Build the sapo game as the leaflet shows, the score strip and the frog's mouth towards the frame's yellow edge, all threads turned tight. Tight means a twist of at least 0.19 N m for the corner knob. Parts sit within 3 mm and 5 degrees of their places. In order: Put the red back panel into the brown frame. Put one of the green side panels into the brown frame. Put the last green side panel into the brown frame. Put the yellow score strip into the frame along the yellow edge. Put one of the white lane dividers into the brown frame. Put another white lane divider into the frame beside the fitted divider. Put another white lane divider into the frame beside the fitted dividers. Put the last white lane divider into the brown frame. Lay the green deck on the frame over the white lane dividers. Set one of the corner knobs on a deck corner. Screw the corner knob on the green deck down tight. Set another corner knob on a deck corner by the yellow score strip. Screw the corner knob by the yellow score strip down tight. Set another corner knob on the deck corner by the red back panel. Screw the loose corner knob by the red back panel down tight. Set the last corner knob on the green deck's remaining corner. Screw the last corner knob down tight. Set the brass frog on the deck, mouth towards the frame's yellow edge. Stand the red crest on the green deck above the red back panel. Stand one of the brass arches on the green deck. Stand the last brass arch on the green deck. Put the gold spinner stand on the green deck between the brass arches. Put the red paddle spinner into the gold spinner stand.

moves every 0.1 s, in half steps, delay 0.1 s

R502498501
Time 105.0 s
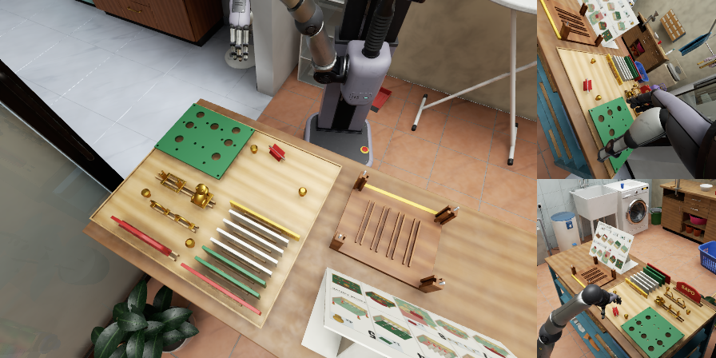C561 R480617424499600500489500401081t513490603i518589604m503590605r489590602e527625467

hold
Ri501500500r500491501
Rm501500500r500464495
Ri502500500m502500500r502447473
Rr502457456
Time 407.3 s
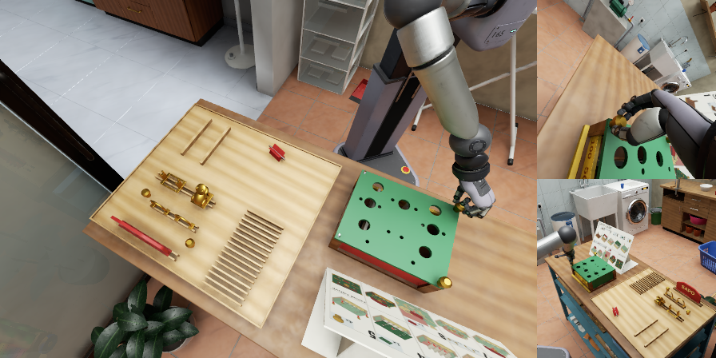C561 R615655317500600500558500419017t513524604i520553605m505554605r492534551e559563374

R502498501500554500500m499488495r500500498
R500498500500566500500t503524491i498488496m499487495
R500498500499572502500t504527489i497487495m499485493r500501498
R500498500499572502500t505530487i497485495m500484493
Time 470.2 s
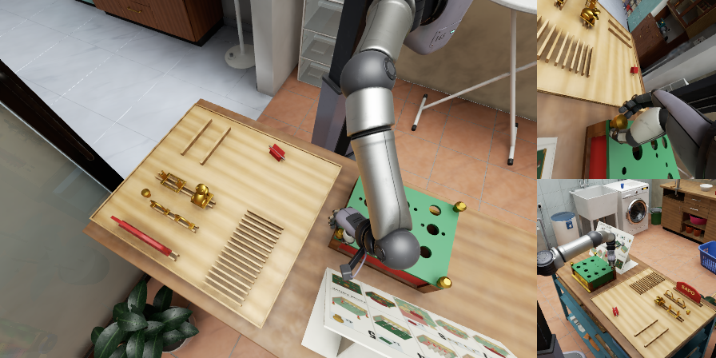C561 R537656301500600500452500588029t513519605i520560606m505560606r491533556e539580347

R502498501498352499500
R502498501498352499500
R502498501498358499500t499501499i500500499
R502498501498364499500t499502499
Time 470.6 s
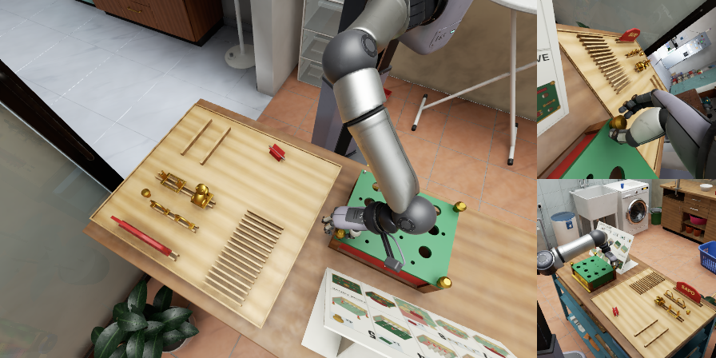C561 R536656301501600500404501527030t513518605i520560606m505560606r491533556e529575353

R506498500497392501500
R508500501497430501500
R509500499t500504500
Rt500503500
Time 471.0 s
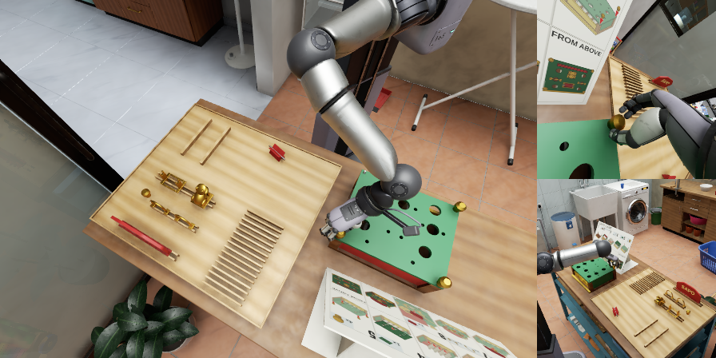C561 R536656301501600500406501466030t512518604i520560605m505560606r491533556e516583365

Rt500501500
hold
Rm500499500
R501498503500502500500t500504500i500496500m500495500
R501498503500506500500
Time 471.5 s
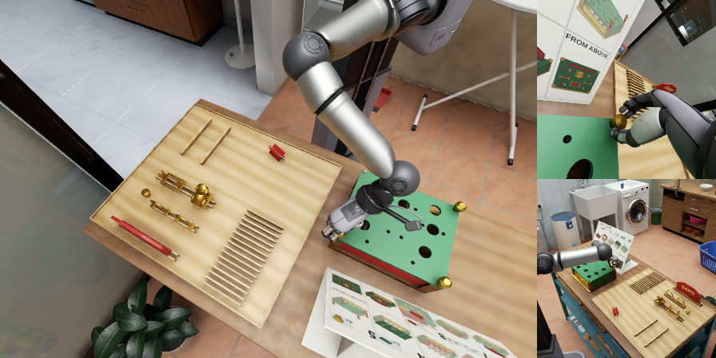C561 R537656301500600500408500460028t512520604i520560605m505560605r491533556e515585366

R501498503500512500500t500499500i500496500m500494499
R502500501500520500500i500496500m500494500
R501500503500536500500i500496500
R501498503500558500500i500496500m501500500
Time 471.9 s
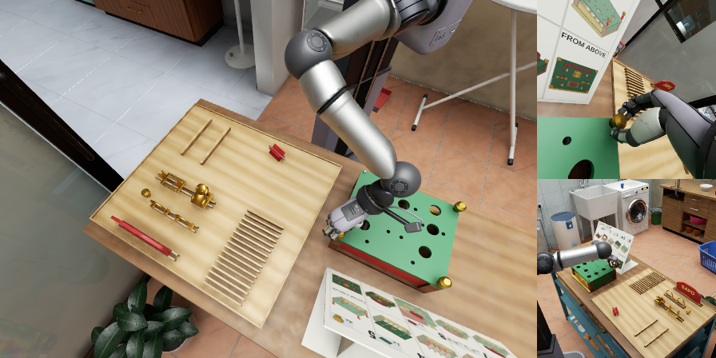C561 R537656301500600500406500465022t512520604i520555605m505553605r491533556e516582365

R503498503502586501500t501503500i499500500m500499499
R506498502502614501500t501508499i499499499m500497498r500501498
R508498501502632501500i499498499r500500497
R508500501500644500500t502509498m500497499
